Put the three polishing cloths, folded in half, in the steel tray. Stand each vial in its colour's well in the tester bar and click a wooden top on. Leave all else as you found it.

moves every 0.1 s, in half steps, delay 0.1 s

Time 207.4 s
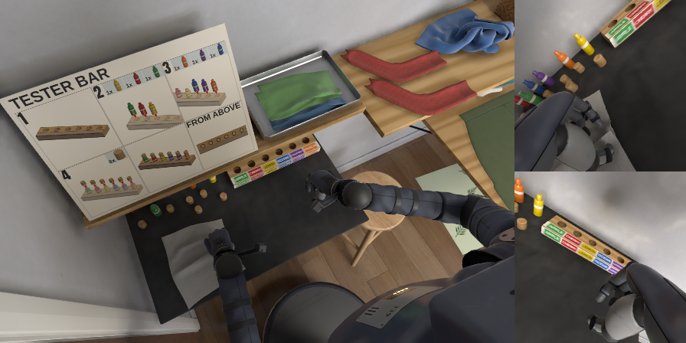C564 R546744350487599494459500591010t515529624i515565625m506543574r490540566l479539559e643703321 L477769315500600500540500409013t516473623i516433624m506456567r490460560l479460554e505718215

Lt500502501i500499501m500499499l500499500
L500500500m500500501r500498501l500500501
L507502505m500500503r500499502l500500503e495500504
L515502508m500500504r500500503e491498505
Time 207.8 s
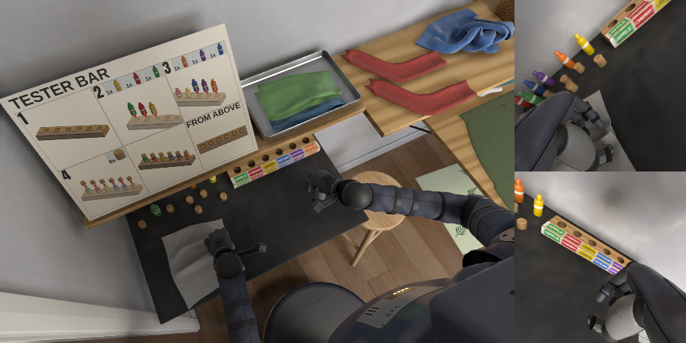C564 R546744350487599494459500591010t515529624i515565625m506543574r490540566l479539559e643703321 L477769315500600500541500409014t515474624i516433625m506456567r490459560l478460554e504718215

L523502512m500500504r500501503l501501503e492500506
L530502517e499502511
L533502517m500500502r500500502e496500511
L533502517i500499500m500500502l500500501e493500511
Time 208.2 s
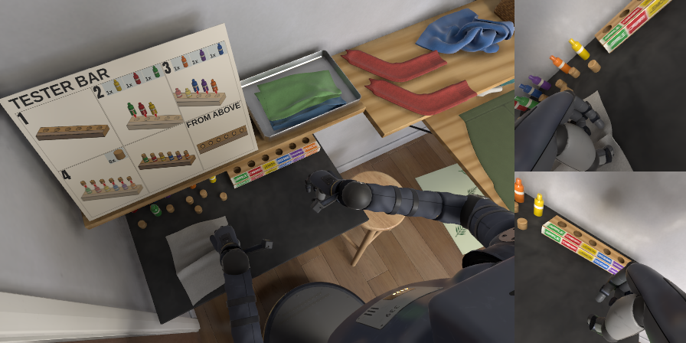C564 R546744350487599494459500591010t515529624i515565625m506543574r490540566l479539559e643703321 L482769318500600500541500409015t514475624i515432625m506456571r490459563l479461557e503718216

L531502516e497500513
L530502517r500500501l500500501e496500514
L533502517t501501500e492500515
L533502517m500500501e497502515
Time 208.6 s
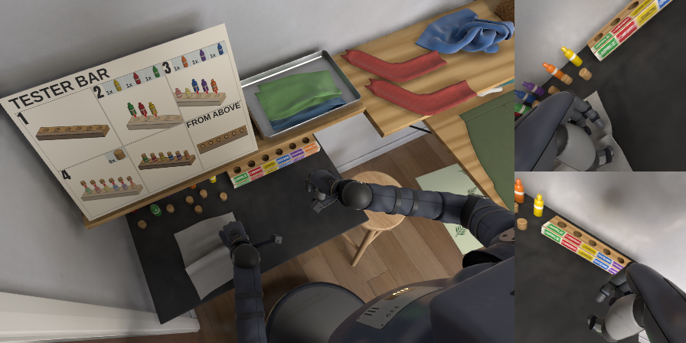C564 R546744350487599494459500591010t515529624i515565625m506543574r490540566l479539559e643703321 L488769322500600500541500409016t514475624i515431625m506457572r490459564l479461558e502718219

L533502517e496500517
L533502517e493498516
L530502517e499500517
L530502517e498502520
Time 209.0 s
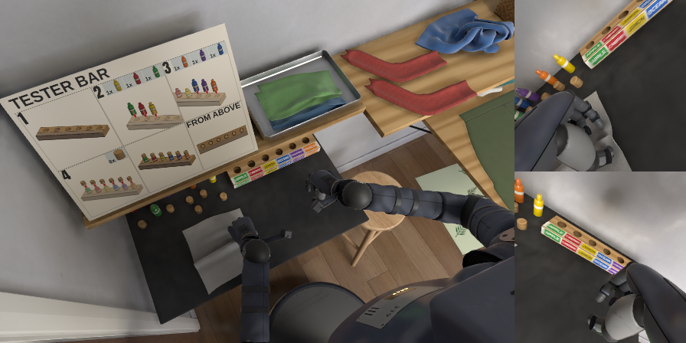C564 R546744350487599494459500591010t515529624i515565625m506543574r490540566l479539559e643703321 L495769325500600500541500409017t514476624i515431625m506457573r490459564l479461558e501718222

L528502515e496500517
L526502512e496498517
L522502510e494498515
L515502508e493500511
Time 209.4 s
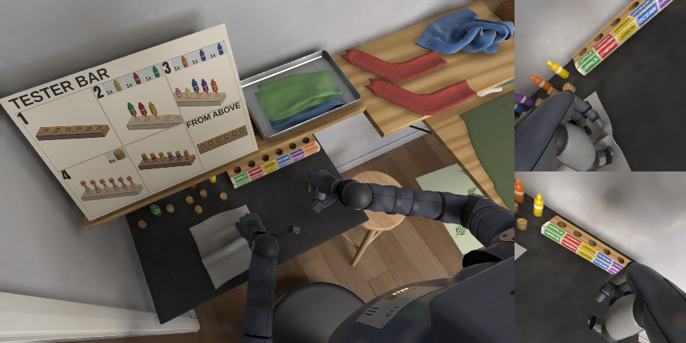C564 R546744350487599494459500591010t515529624i515565625m506543574r490540566l479539559e643703321 L501769328500600500541500409017t514476624i515431625m506457573r490459564l479461558e500718226

Le495500507
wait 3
Lt501503501i500497501r500500501l500500501
Lt500513502i499486502m500500501
Lt501524501i500475501r500501501
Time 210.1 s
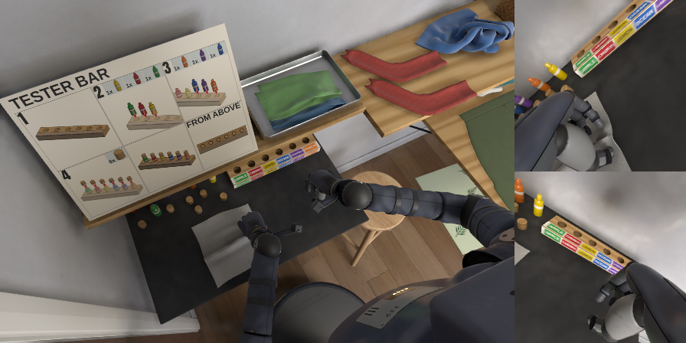C564 R546744350487599494459500591010t515529624i515565625m506543574r490540566l479539559e643703321 L502768329500600500541500409018t514477624i515431625m506457573r490459565l479461559e499718226

Lt501525500i500474500m500500501
Lt501521498i500477498r500500501
Lt501514497i501484497
Li501489498
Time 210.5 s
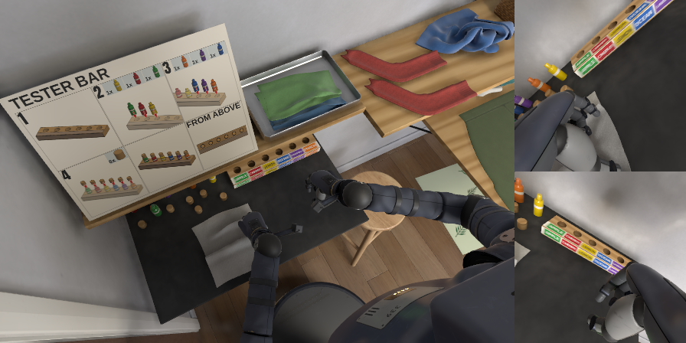C564 R546744350487599494459500591010t515529624i515565625m506543574r490540566l479539559e643703321 L502769329500600500540500409057t515503625i515404626m506457574r490460566l479461559e499718226

Lt500503499i500493498
L500500500t500496501i500497499
Lt500495502i500501500
Lt500495501i500503501
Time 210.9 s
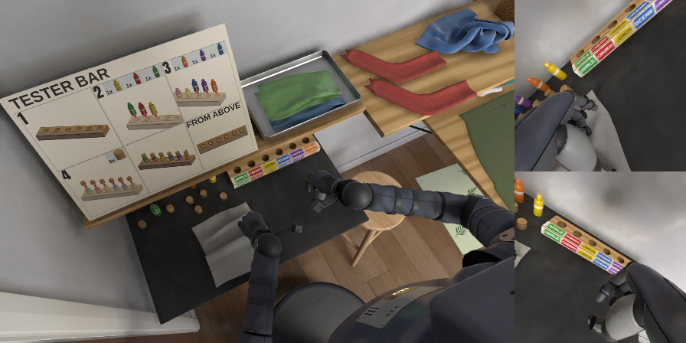C564 R546744350487599494459500591010t515529624i515565625m506543574r490540566l479539559e643703321 L502769329500600500540500409067t515508623i515396624m506457574r490460566l479461559e499718226

Li500506502
Lt500496501i500507502
Lt500491502i500511502m500500499r500500498l500500499
Lt500487502i500514502m500500497r500500497l501500497
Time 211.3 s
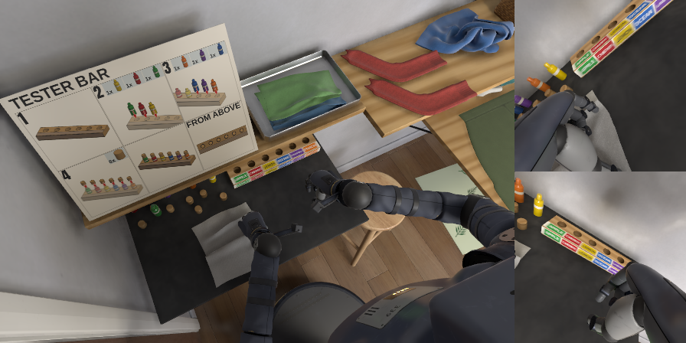C564 R546744350487599494459500591010t515529624i515565625m506543574r490540566l479539559e643703321 L502769329500600500540500409060t515504624i516401625m506457574r490460566l479461559e499718226

Lt500487501i500513501
Li500510501m500500497r500500497l501499497
Lt500496500i500505500m500500497r500500497
Lt500500499i500500499m500500497l500500498
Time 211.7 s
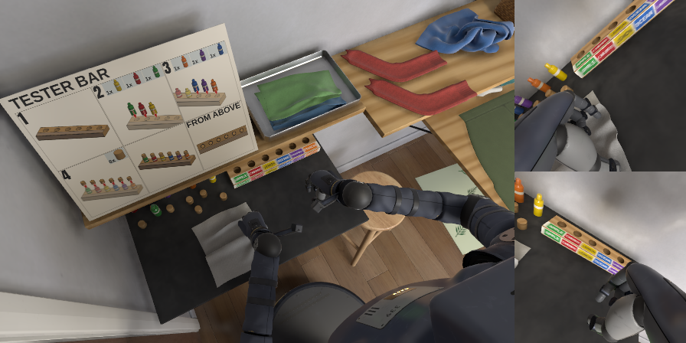C564 R546744350487599494459500591010t515529624i515565625m506543574r490540566l479539559e643703321 L502768329500600500541500409044t515494626i515413627m506457571r490460563l479461556e499718226

Li500501500m500500497r500500497l500500498
L499498498t501486499i501514499m500500497r499499498l500499498
L499488498t502470496i502531496m500499498
L497476497t503462491i504537490m500499498r500499498l500499499
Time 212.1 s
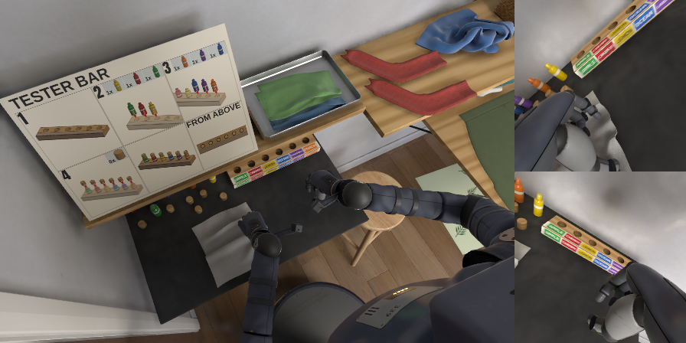C564 R546744350487599494459500591010t515529624i515565625m506543574r490540566l479539559e643703321 L502768329500600500541500409031t515486625i516422626m506457566r490459559l479459553e499718226

L495468497t503463487i504534486m500499498r500499498l500499499
L491466495t498517503i497481503m500501509r500501507l501502507
L485466494i497475506m500502508
L488476495i497478505m500500507
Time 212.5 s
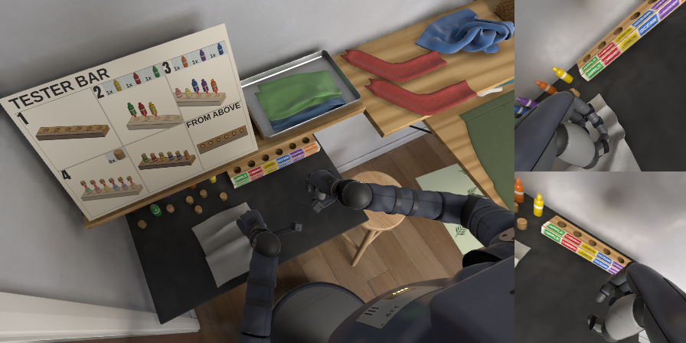C564 R546744350487599494459500591010t515529624i515565625m506543574r490540566l479539559e643703321 L501762328500600500541500409000t516460620i518446620m506456567r490459560l479459554e498718226

L495490497i499493501l500500502
L499498498r500500501
Lm500500501
hold
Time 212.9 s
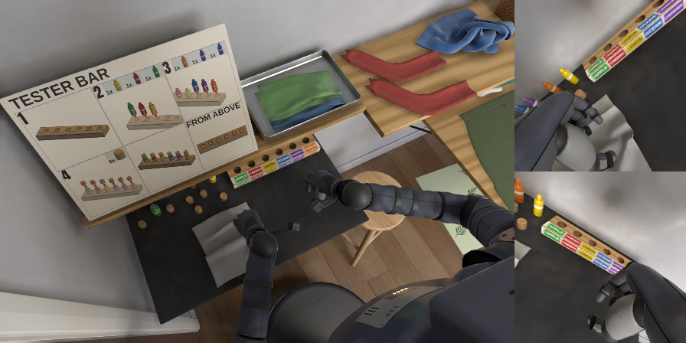C564 R546744350487599494459500591010t515529624i515565625m506543574r490540566l479539559e643703321 L499759327500600500541500409027t515483624i515424625m506456574r490460566l479461560e496717225

L494500500
L483500496500500497500e503502495
L465498490498498494500e511502491
L452496483498498491500e513502487
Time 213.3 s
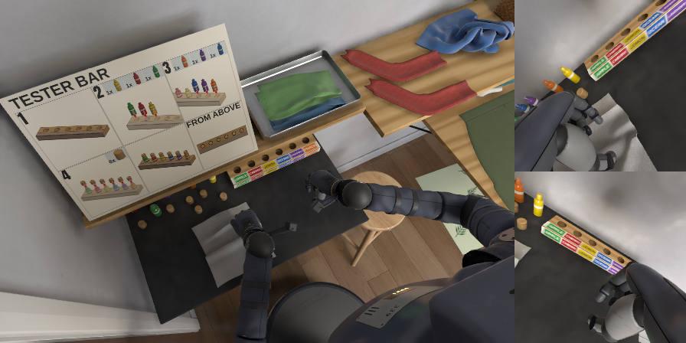C564 R546744350487599494459500591010t515529624i515565625m506543574r490540566l479539559e643703321 L496759327501600500541499409028t515483624i515424625m506457574r490460566l479461560e496718225

L440496478499500490500e514502483
L429496471502498490500e517504480
L422494463504498492500e518502477
L422496456505498493500e518502477
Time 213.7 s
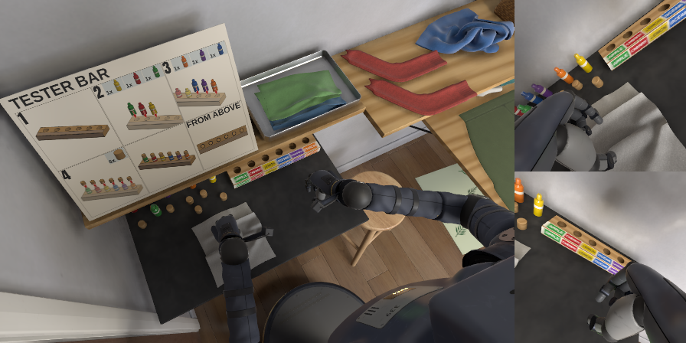C564 R546744350487599494459500591010t515529624i515565625m506543574r490540566l479539559e643703321 L480757320510600500542496409028t515483624i515424625m506457574r490460566l479461560e500718220

L426496452506496495500e519502479
L433494454506496498500e516500482
L447494461504498499500e511500485
L463498471504498499500e509500489
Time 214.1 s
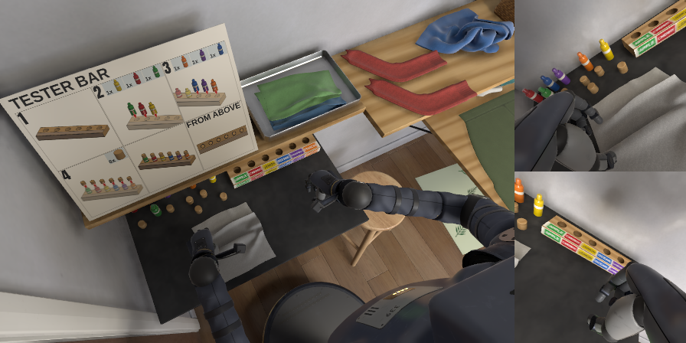C564 R546744350487599494459500591010t515529624i515565625m506543574r490540566l479539559e643703321 L466756311512599505544499410028t515483624i515424625m506457574r490460566l479461560e503718216

L482500484e506500495
L493498495
hold
hold
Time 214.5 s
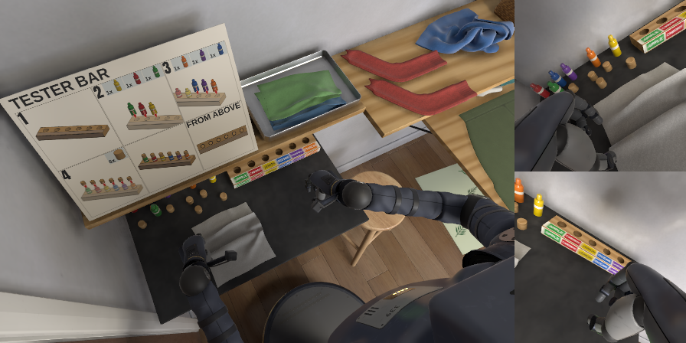C564 R546744350487599494459500591010t515529624i515565625m506543574r490540566l479539559e643703321 L463756308513599506544500410028t515483624i515424625m506457574r490460566l479461560e504718214

R486504493t500498500i500502500 L500502500e493498495
R470508483t500490500i500510500 Le487496490
R457510476t500489500i500511500 Le485496489
R447514471500498500500 L499504498e485496489
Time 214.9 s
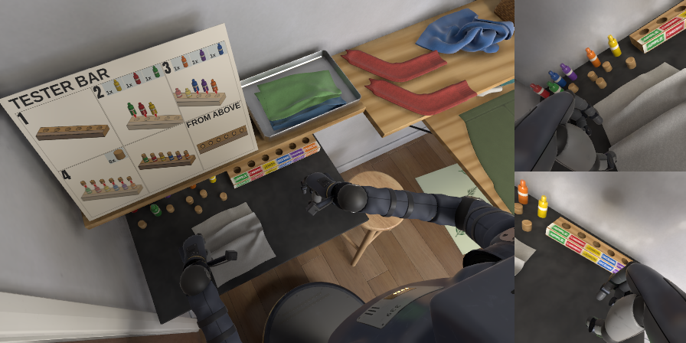C564 R540746347487599494459500591022t515521625i515573625m506544574r490540566l479539559e637706320 L463756309513599506544500410028t515483624i515424625m506457574r490460566l479461560e502718213

R443516469 L500504500e492498494
R443516469 L500504500e497500497
R443514469
R443516469 L500502500
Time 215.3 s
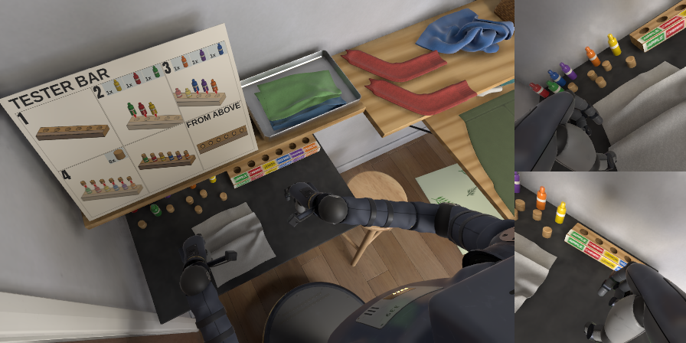C564 R527749340487599494458500591027t515518624i515576625m506544574r490540566l479539559e625710317 L463757309513599506544500410028t515483624i515424625m506457574r490460566l479461560e501717212

R444516471500498500500 L500504500501500502500
R444518471 L500506500
R446524472 L502508499
R448528473e452504486 L502510499
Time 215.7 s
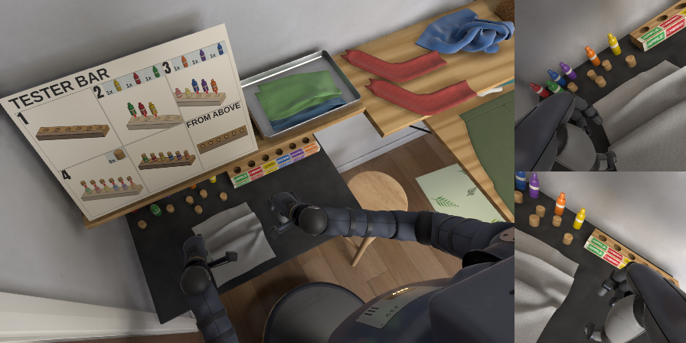C564 R514754334488599494457500590027t515518625i515576625m506544574r490540566l479539559e612713312 L463758309512599507544501410028t515483624i515424625m506457574r490460566l479461560e501718212

R453528475501498502500 L500510500
R459526479 L500508500
R469520484500498500500 L500506500
R478514490 L500506500
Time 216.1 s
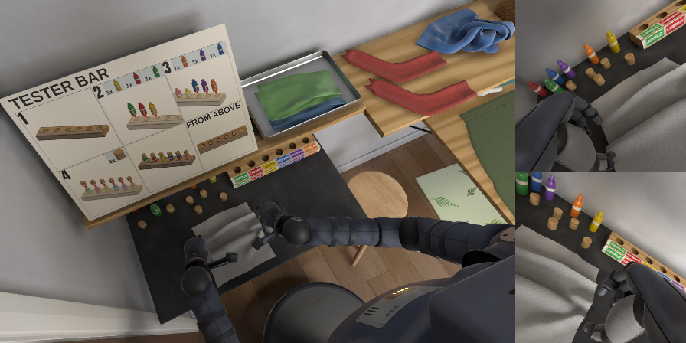C564 R506759330487599494456500590027t515518625i515576625m506544574r490540566l479539559e605713310 L463760308512599507544501410028t515483624i515424625m506457574r490460566l479461560e502718212

R489508493
hold
hold
hold
R506502492504500502500 L505500491504500502500
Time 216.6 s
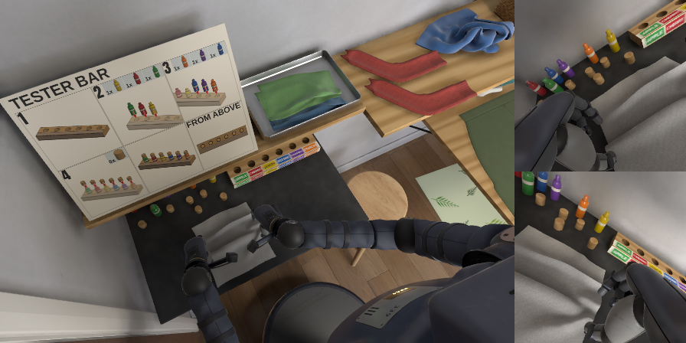C564 R504760329487599494456500590027t515518625i515576625m506544574r490540566l479539559e602713309 L463761309512599507544501410028t515483624i515424625m506457574r490460566l479461560e502718212

R510504481509500505500 L510502481509500505500
R514504470515500508500 L514504470515500508500
R517504465519500510500 L517506465518500509500
R519506461521500509500 L519506463519500510500
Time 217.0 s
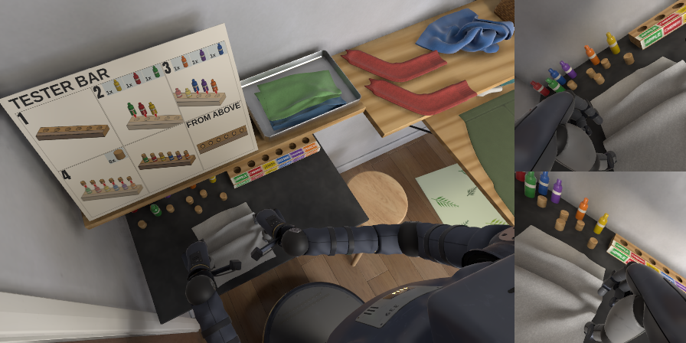C564 R505761325484599501456492590027t515518625i515576625m506544574r490540566l479539559e606715306 L464761305509599513544508411028t515483624i515424625m506457574r490460566l479461560e505717205

R519508463518500509500e526508478 L517508465519500510500
R515516472514500507500 L514516470514500507500
R509524479508500504500 L509524479508500504500
R504524489504500502500 L505524491
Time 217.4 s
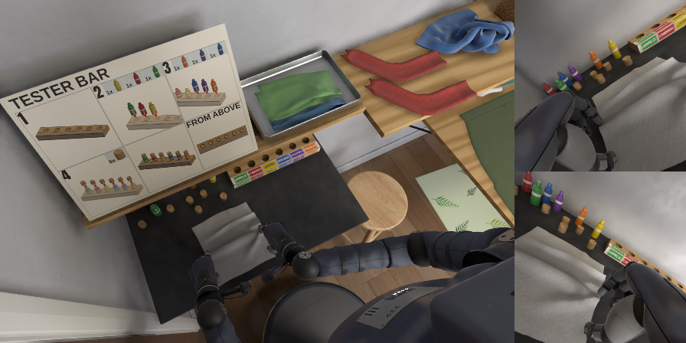C564 R509764317478596515457477587027t515518625i515576625m506544574r490540566l479539559e611717300 L468764297502596527543523413028t515483624i515424625m506457574r490460566l479461560e512713192

R502516496 L502518496
R502508499 L502510499
L502506499500500500500
R500502500
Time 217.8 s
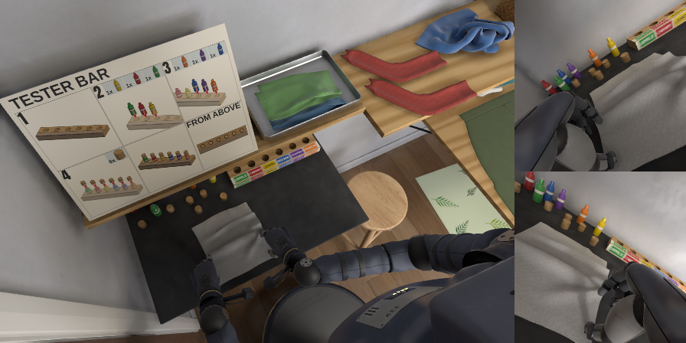C564 R510767316477596516457475587026t515518624i515576625m506544574r490540566l479539559e612717299 L468767296502596528543524413027t515482624i515424625m506457574r490460566l479461560e512713192

Rt500499500
Rt500498500
hold
R500502500 L502504499
R502502496 L503504495
R505502491 L505504491t501502500
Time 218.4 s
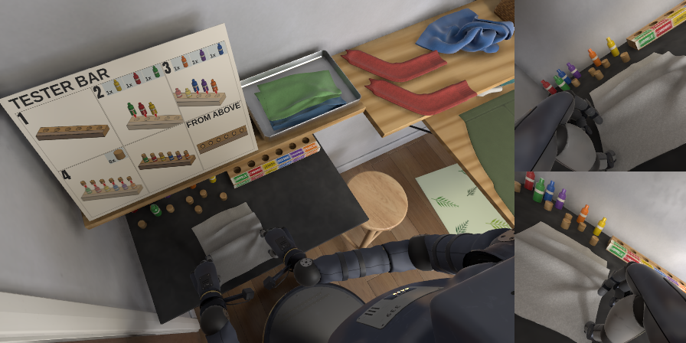C564 R510767316477596516457476587026t515519624i515576625m506544574r490540566l479539559e612717299 L469767296501596528543524413025t515480624i515424625m506457574r490460566l479461560e512712191

R507500484t500497500 L507504486
R509500482t500496500 L509504482
R509500482t500496500 L510502481t500506501
R507500484t500496500 L510502481
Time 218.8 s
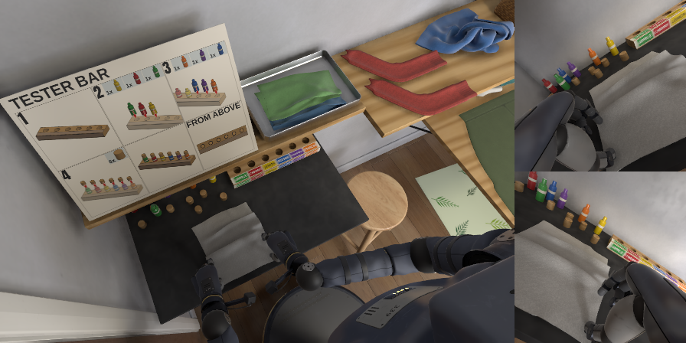C564 R512767312477596515457476587027t515518624i515576625m506544574r490540566l479539559e613718297 L470767293501596528543525413024t516479624i515424625m506457574r490460566l479461560e513711188

R508502485 L510504481t499507501
R508502485t500497501 L509504482t499507501
R507500486 L507504484t499508501
R505500488 L507504484t499509501
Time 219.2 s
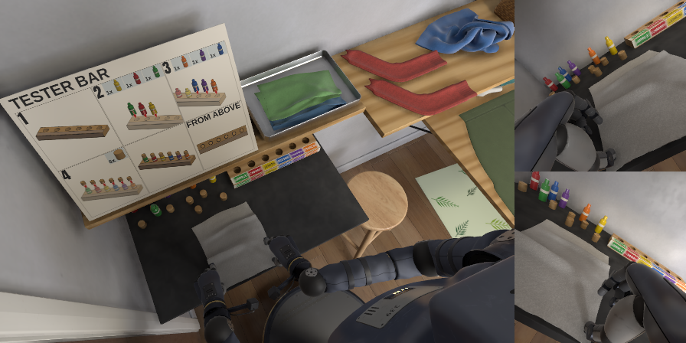C564 R513767310477596516457476587026t515518624i515576625m506544574r490540566l479539559e614718295 L471767290501596528543525413024t516480624i515424625m506457574r490460566l479461560e514710185

R505502491e503500503 L505504488
R504502492 L504504492t499509500
Rt499495500 Lt499509500
L502506496
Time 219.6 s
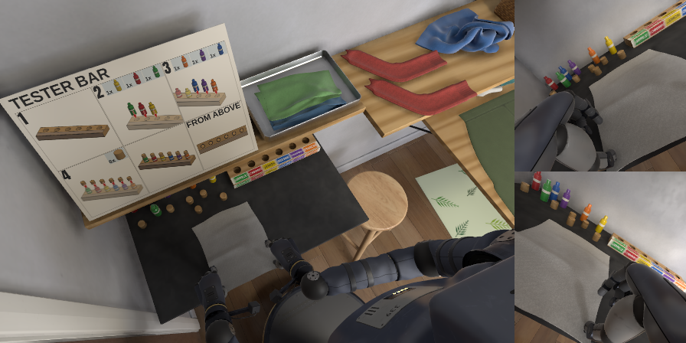C564 R514767308477596516457476587026t515518624i515576625m506544574r490540566l479539559e615718295 L472767288501596528543525413026t515482624i515424625m506457574r490460566l479461560e515709183

R500502500 Lt499509500
hold
R500496503499500498500t500502500i500497500 L500500500t499500500i500503500
R497488505496500498500t500513498i501486498m500500498r500500498l500500499 L498490504496500498500t500487498i501514497m500500498r500500498l500500498
R493480514493500498500t500505499i500495499m499500500r500500499l500499500 L494482515495500497500t500497500i500504500m499500500r500500499l500500499
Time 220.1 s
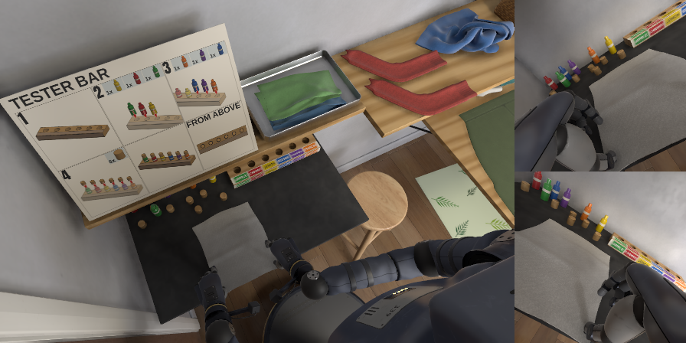C564 R514766308478596515457477587025t515519624i515574625m506544574r490540566l479539559e615718295 L472766288502596527543524413026t515482624i515426625m506457574r490460566l479461560e515709183

R489480525492500496500t501516497i501486497m500500498r500500498l500500498 L489480527491500495500t501485497i501513497m500500498r500500498l500500498
R485488536491500495500t500495501i499506501m500500502r500500501l500500501 L484488534488500495500t500504501i499494501m500500501r500500501l500500501
R479496541486500493500 L482496541486500493500
R479500544485500492500m500500502 L481500542486500493500
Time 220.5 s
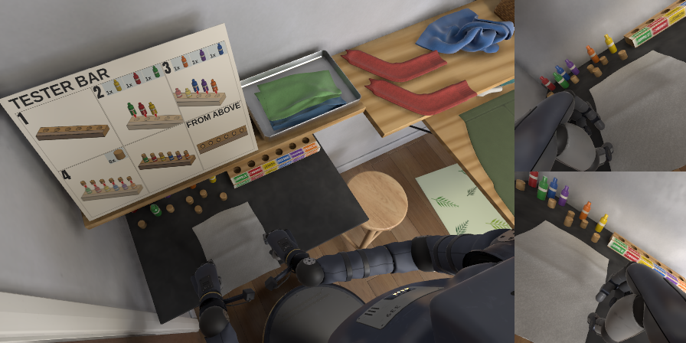C564 R511763315482598506456486589017t515525624i515570625m506543574r490540565l478539559e611717299 L469763295506598518544514411018t515476624i515430625m506457574r490460565l479461559e511713193

R479500544486500493500 L479500544486500493500
R481502539488500495500e475488529 L481504539486500493500
R484508531489500496500t500499500e478488526 L486508533488500495500t500501500
R489512525492500496500 L491512523492500496500
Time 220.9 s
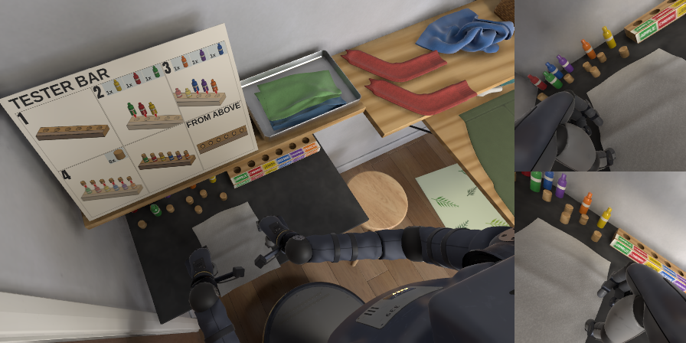C564 R507764322486599497456496590022t515521624i515573625m506543575r490540566l478539560e607715304 L466764303511599510544504410022t515479624i515427625m506457574r490460566l479461560e506716203

R494514515495500497500 L493514514496500498500
R495510507 L497510505
R498504501 L498504501
hold
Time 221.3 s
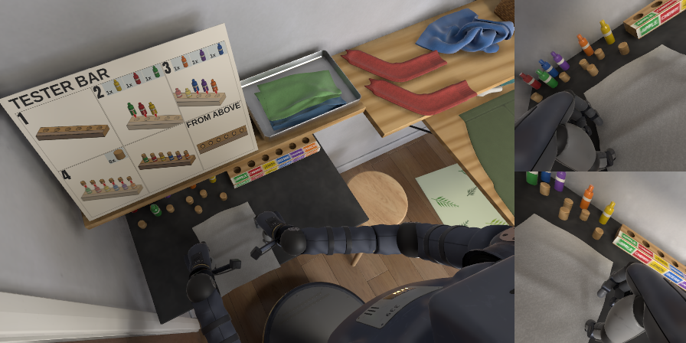C564 R506766325488599494456500590022t515521624i515573625m506543575r490540566l478539560e604714306 L465767305512599506544500410022t515479624i515427625m506457574r490460566l479461560e503717209

hold
hold
R500504500 L500502500
R500506500 L500506500
R502508499 L500508500
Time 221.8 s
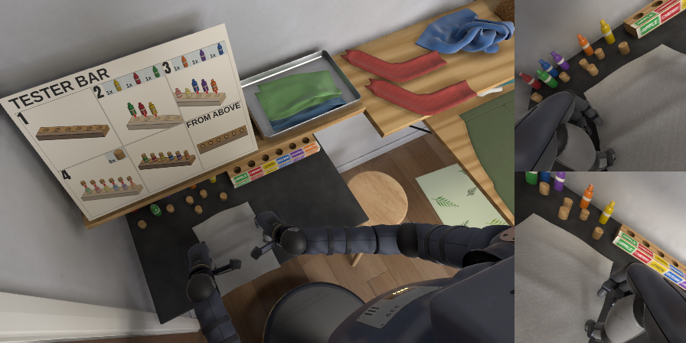C564 R506767325488599494456500590022t515521624i515573625m506543575r490540566l478539560e604714306 L464767305512599506544500410022t515479624i515427625m506457574r490460566l479461560e503717209

R502510499 L500510500
R500508500 L501508502
R497504500 L501506502
L502506499
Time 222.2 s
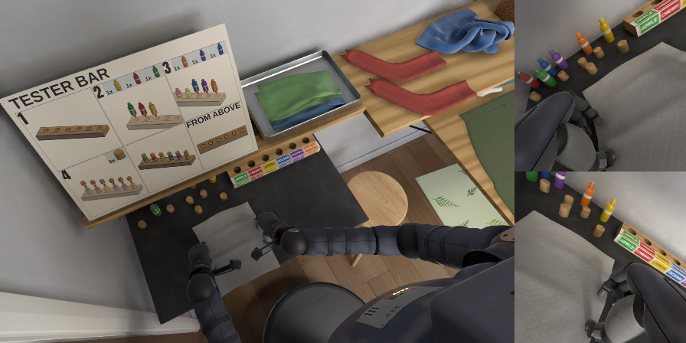C564 R506769325488599494456500590022t515521624i515573625m506543575r490540566l478539560e604714306 L464768305512599507544501410023t514480624i515427625m506457574r490460566l479461560e504717209

R500504500
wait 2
Rt500505500i500496500 Lt501495500i500504500
hold
L500506500i500504500
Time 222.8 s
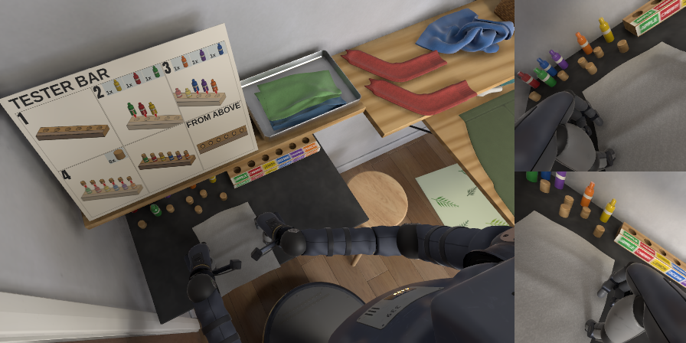C564 R506768325487599494456500590020t515523624i515572625m506543574r490540566l478539560e604714306 L465768305512599506544500410021t514479624i515429625m506457574r490460566l479461560e504717209

Rt500505500i500495500 Lt501495500i500505500
Ri500495500 Lt501500500
Rt500504500i500494500 Lt501499500i500502500
R500504500t500506498i501491498 Lt502483496i502514496m500500499r500500499l500500499
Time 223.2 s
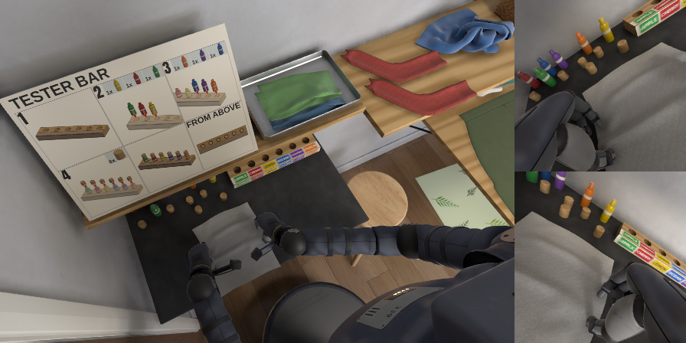C564 R506768325487599494456499590015t515527624i515571626m506543574r490540566l478539560e604714306 L464768305512599506544500410020t515479625i515432625m506457574r490460566l479461560e503717209

Rt502521494i504476493m500500497r500500498l501500498 Lt503469491i504527490m500500497r500500497l501500497
Rt504532487i506467486r500500497 Lt505459484i506533484
Rt503526489i504476489m500500497r500500497l501500497 Lt503472488i504522489m500500497r500500497l501500497
Rt501516493i502486494m500500497r500500497 Lt502479492i503516493m500500497r500500497
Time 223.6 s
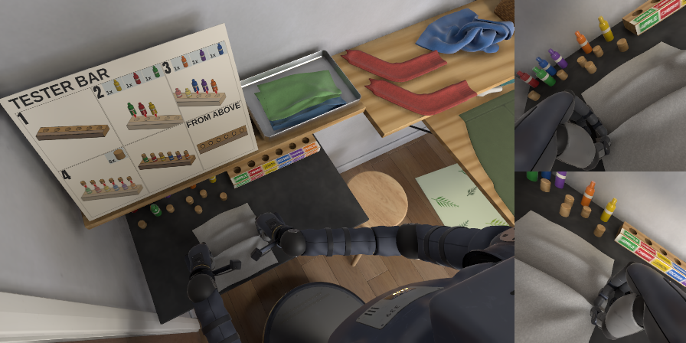C564 R506769325488599494456500590000t516540621i517554622m506543572r490540564l479539558e604715306 L464769305512599506544500410000t516463621i517448621m506457571r490460563l479461557e504717209

Rt501509497i501493498m500500497r500500497l501500497 Lt501484494i502512495m500500497r500500497l500500498
Rt500505499i500496499m500500497r500500497 Lt501489497i501508498m500500497r500500497l500500498
Rt500502500i500498500m500500497r500500497l500500498 Lt500493498i500505499m500500497r500499497l500499498
Rt500500501i500500501m500500497r500501497l500500498 Lt500496499i500502500m500500497l500499498
